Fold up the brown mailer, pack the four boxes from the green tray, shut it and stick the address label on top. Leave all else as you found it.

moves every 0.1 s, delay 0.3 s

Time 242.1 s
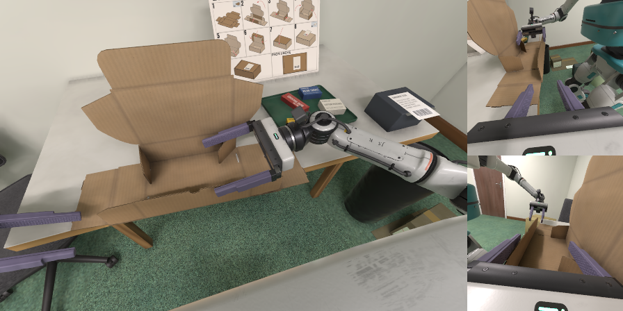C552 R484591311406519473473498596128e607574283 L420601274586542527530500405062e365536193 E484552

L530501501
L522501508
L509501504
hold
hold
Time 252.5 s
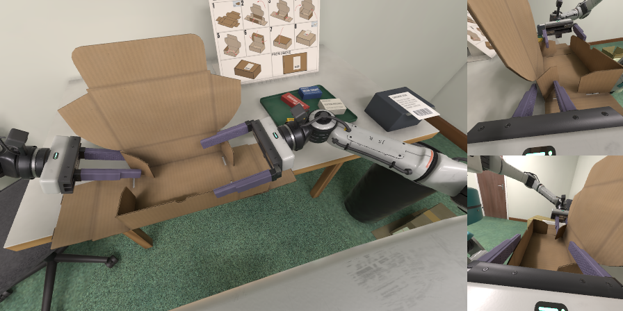C552 R483589309406519471471500596128e607573284 L439602320586542527530500405044e369543234 E484552

L500501501500499500460
L500501501500500500460
L499500501500500500477
hold
hold
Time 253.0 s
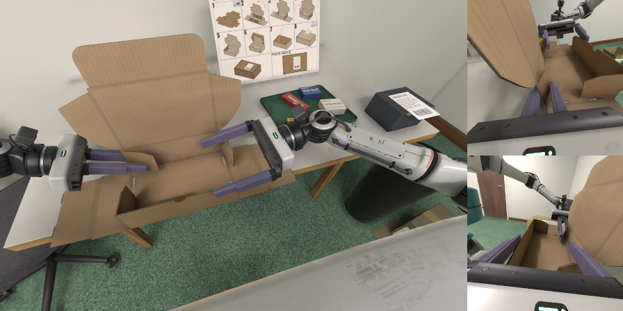C552 R483590309406519472471500596128e607573283 L441602321586542527530500405009e370543235 E484552

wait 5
L499501501500499500536
hold
hold
hold
L500500500500500500500
hold
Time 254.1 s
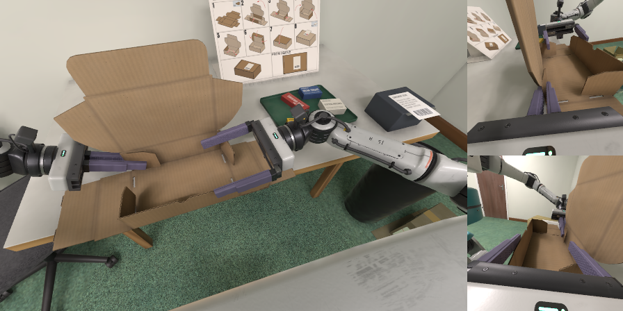C552 R483590309406519471471501596128e607573283 L441602321586542527530500405014e370543235 E484552

L498500499
L485500492
L471499485500500500460
L461498482500500500460e492493478
L459496480499499501460
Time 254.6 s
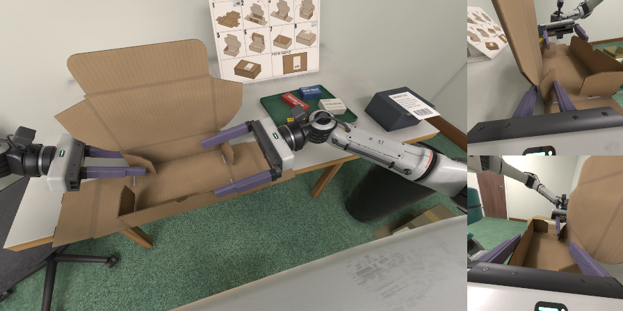C552 R483590309406519471471501596128e607573283 L440602321586542527530500405044e370543235 E484552

L465496471498498503500
L472497462498497504500
L476497457498497505475
L478497456497497506500
L479497456497497506500
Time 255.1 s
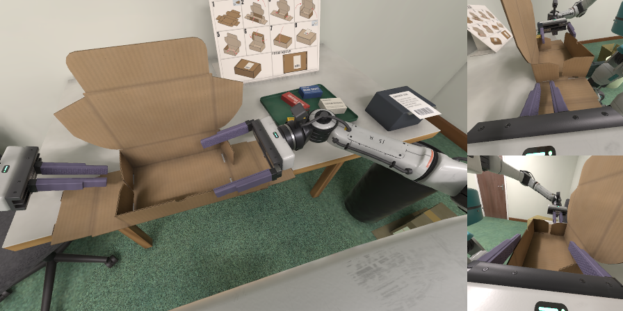C552 R483589309406519471471501596128e607573283 L420599307584546529533500406014e365539221 E484552

L478498455497497506500
L478497456497497506500
L479499458497497506500
L481509465498497504500
L484521474498498503500
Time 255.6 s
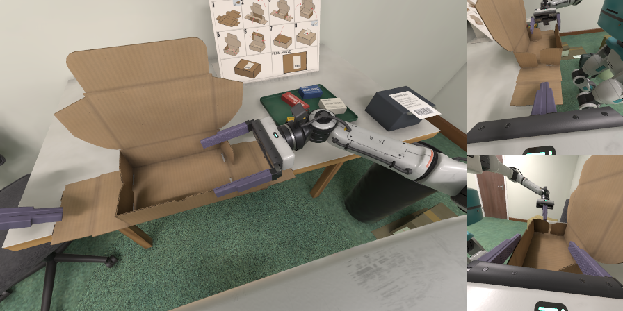C552 R483589309406519471471501596128e607573283 L408598283576556533540500408000e365535193 E484552

L493530488
L504534500
L517532509
L524525513
L517513509
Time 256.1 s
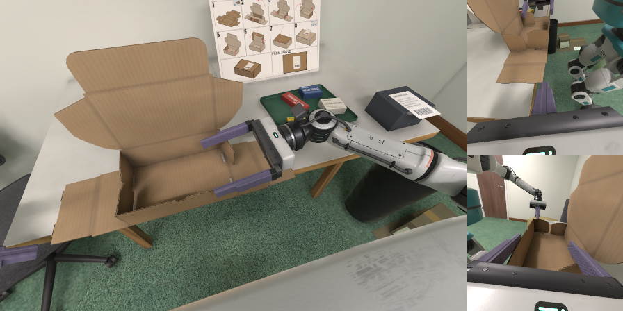C552 R483589309406519471471501596128e607573284 L400607269571561534544500410000e369534179 E484552

L505504503
L500501500
hold
R500506500497500499492 L500497501
R500507500 L500482503
R500509501 L500467506501501500510
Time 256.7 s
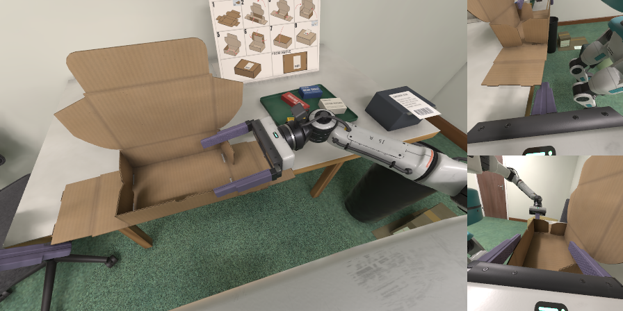C552 R483589309406519471471501596128e607573283 L408616273571562534543500410000e366535186 E484552

R500511502 L497470516507508503507
R500513502 L493481526514516505513
R500512501 L492488531519520506500
L494490529521522507523e493500534
L498488521523522507500e495498524
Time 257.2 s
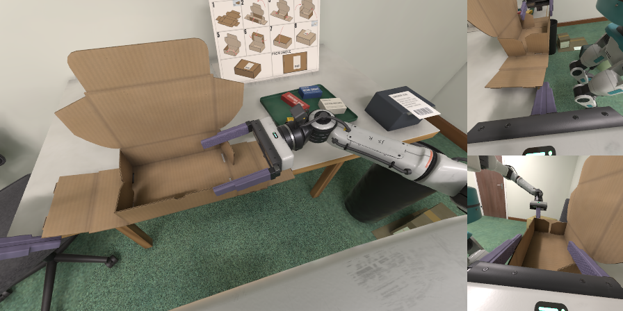C552 R483590310406519472471499596120e606573284 L407604277572561533536508407000e366535188 E484552

L502486512525521507523e499498510
L503484507525520506500e500499504
L503483506525519506509
L505485506525519507500
L509486506525519507510
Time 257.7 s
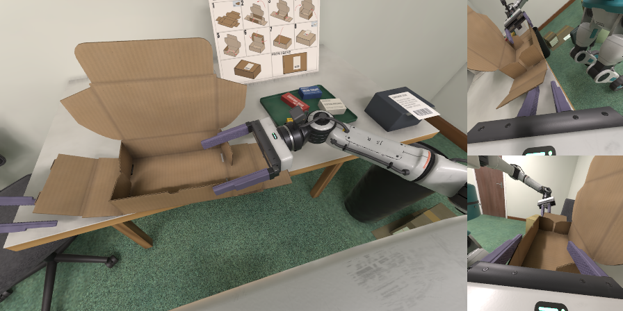C552 R483591310406520473472498596120e606574284 L405598288576558528495550413033e364535199 E484552

L511486505525520506500
L511488504524518506515
L509492503517512504500
L505495502509507502500
Re498504499 L504497502505505501500e500506501
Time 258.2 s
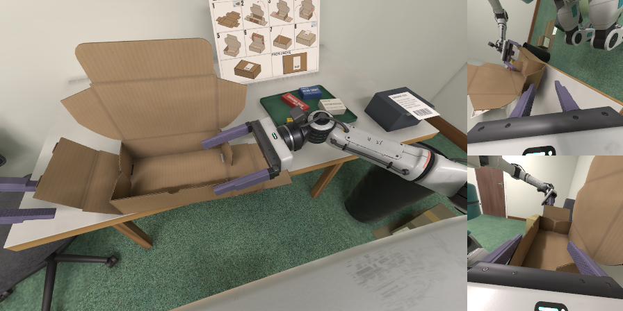C552 R483591310406520472471498596120e606574284 L409590290579555527464578448052e364535200 E484552

Re498504499 L504498502505504501500e500512499
Re498504499 L503499501505503501500e501514498
L503498502504504501500e502515499
L503497502504504501500e502516500
L503497502505503501500e502516499
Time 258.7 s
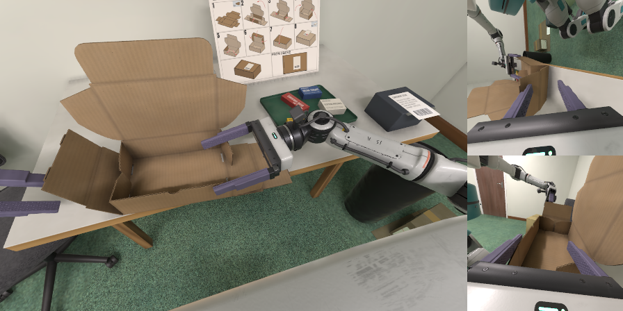C552 R483591310406520472471498596120e606574284 L412587291580554526453584472067e364537200 E484552

L503497502505503501500e502515499
L511495505504503500507
L525491509503501498500e502512506
L533491512501500497511e502512508
L532496511500500498500
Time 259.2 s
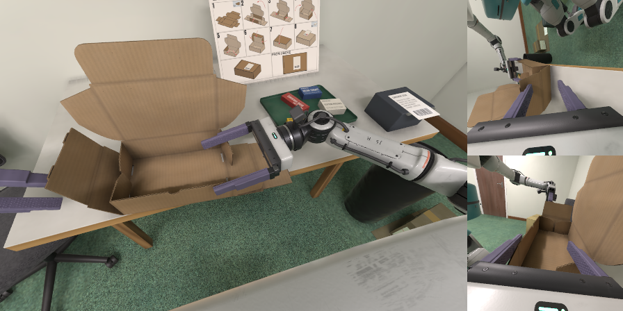C552 R483591310406520472471498596120e606574284 L414586291581553525450585482067e365545200 E484552

L529499511
L527501510
L526504510499500504493
L525508509496500512500
L521510508494500518490
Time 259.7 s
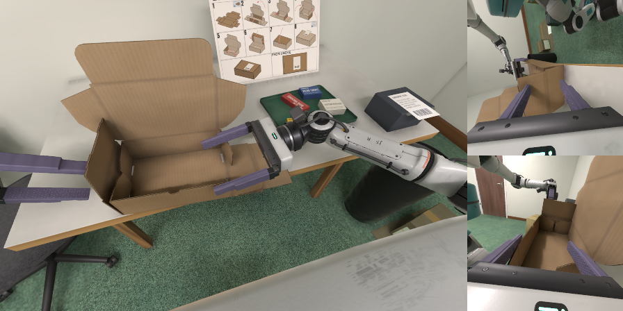C552 R483591311406520472471498596120e606574284 L430583297582550525452586485077e366553206 E484552

L514511505493500520500
L507512503493499521488
L506511503494499521500
L506510503494500521497
L505509503493500520500
